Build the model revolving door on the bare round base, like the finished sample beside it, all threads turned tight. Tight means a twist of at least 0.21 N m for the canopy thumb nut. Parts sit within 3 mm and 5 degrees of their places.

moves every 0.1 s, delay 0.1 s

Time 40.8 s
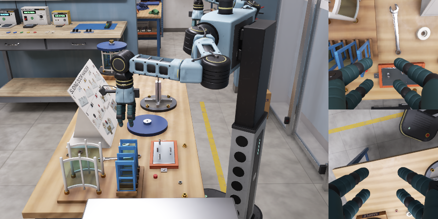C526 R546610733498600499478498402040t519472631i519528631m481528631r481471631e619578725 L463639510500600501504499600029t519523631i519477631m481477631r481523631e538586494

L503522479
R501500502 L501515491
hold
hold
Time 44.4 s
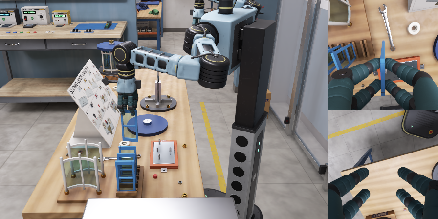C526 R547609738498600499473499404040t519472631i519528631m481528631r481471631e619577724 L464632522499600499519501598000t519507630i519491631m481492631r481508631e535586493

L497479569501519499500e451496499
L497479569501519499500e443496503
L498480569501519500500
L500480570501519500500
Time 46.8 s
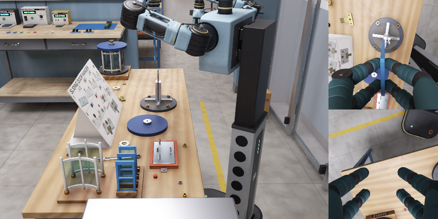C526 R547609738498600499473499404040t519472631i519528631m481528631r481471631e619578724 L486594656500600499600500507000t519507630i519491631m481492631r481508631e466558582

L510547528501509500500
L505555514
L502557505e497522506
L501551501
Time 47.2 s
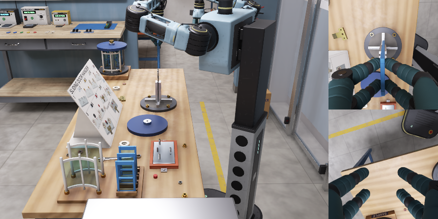C526 R547609738498600499473499404040t519472631i519528631m481528631r481471631e619578724 L489609666500600499600500497000t519507630i519491631m481492631r481508631e469563592

L501541499
L501525499
L501512499
L501504498
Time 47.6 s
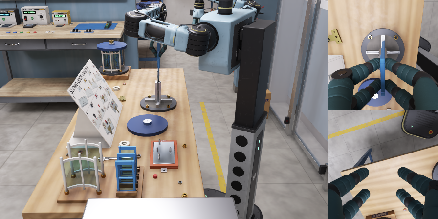C526 R547609738498600499473499404040t519472631i519528631m481528631r481471631e619578724 L489622666500600500600500497000t519507630i519491631m481492631r481508631e468569592

hold
Lt500481490m500530480r500472481
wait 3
L500498498
hold
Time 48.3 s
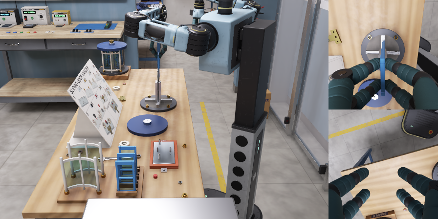C526 R547609738498600499473499404040t519472631i519528631m481528631r481471631e619578724 L489623666500600500600500497000t519507631i519491631m481492631r481508631e468569592

hold
hold
L501500498500502501500
L501501498
L501501498500503501500
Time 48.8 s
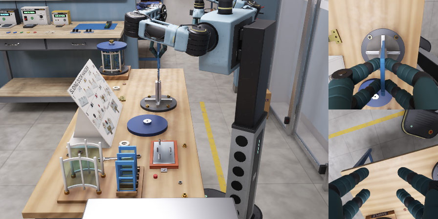C526 R547609738498600499473499404040t519472631i519528631m481528631r481471631e619578724 L489622666500600500600500496000t519507631i519491631m481492631r481508631e468569592

L500501498
L500502498
L500503498
L501504498
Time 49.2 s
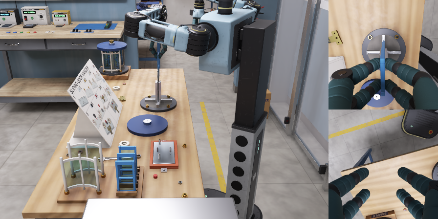C526 R547609738498600499473499404040t519472631i519528631m481528631r481471631e619578724 L489623666499600500600501494000t519507631i519491631m481492631r481508631e468569592

L501504498
L501503498
hold
hold
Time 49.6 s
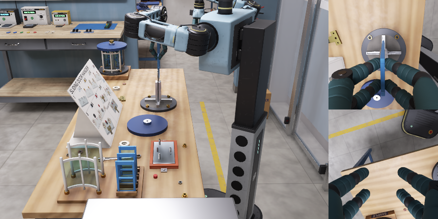C526 R547609738498600499473499404040t519472631i519528631m481528631r481471631e619578724 L489625665499600500600501494000t519507631i519491631m481492631r481508631e467570592

hold
L500515498
L500530498
L500547498
L500554498
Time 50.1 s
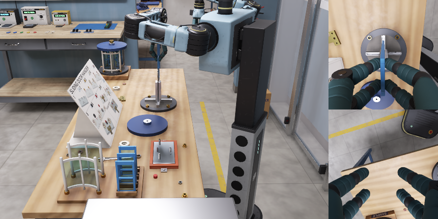C526 R547609738498600499473499404040t519472631i519528631m481528631r481471631e619578724 L489629665499600500600501494000t519507631i519491631m481492631r481508631e467572592

L501551498
L501541498
L501524498501500501500
L501511498
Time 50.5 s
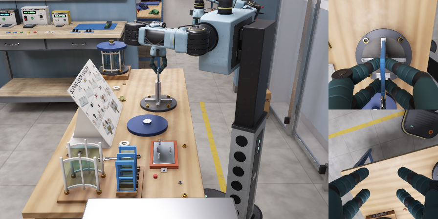C526 R547609738498600499473499404040t519472631i519528631m481528631r481471631e619578724 L489645665499600499600501494000t519507631i519491631m481492631r481508631e467580593

hold
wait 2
L500500498
L500500498500499500500
L501501498
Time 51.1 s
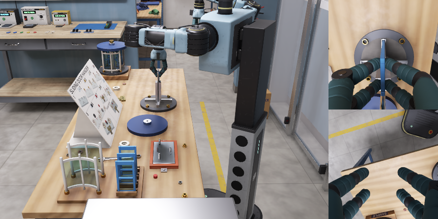C526 R547609738498600499473499404040t519472631i519528631m481528631r481471631e619578724 L489648665498600500600502494000t519507631i519491631m481492631r481508631e467581593

L501501499
L501504499
L500506499
L500509498
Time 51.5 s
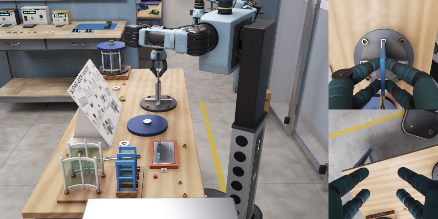C526 R547609738498600499473499404040t519472631i519528631m481528631r481471631e619578724 L489649665498600500600502495000t519507631i519491631m481492631r481508631e467581593

L500509498
hold
hold
hold
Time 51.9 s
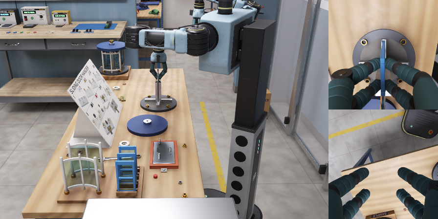C526 R547609738498600499473499404040t519472631i519528631m481528631r481471631e619578724 L489652665498600500600502495000t519507631i519491631m481492631r481508631e467583593

L501500499
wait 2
Lt500482490m500530479
Lt500486493i500523487m500524485r500478486
L500499498t500495498i500508496m500509496r500492496
L500498498t500501500i500499500m500499500r500501500
Lt500503500i500497500m500497500r500503500
L501495499t500505500i500495500m500495500r500504500
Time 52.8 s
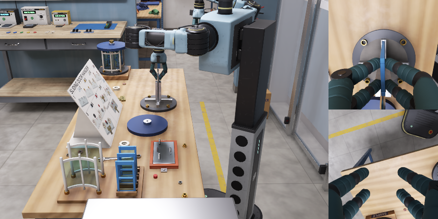C526 R547609738498600499473499404040t519472631i519528631m481528631r481471631e619578724 L489652665498600500600502495002t519508631i519490631m481491631r481509631e467583593

L501484499t500515500i500486500m500485500r500514500
L500469497i500488500m500487500
L498453491500498500500t500509500i500492500m500491500r500509500
L496444483500496500500
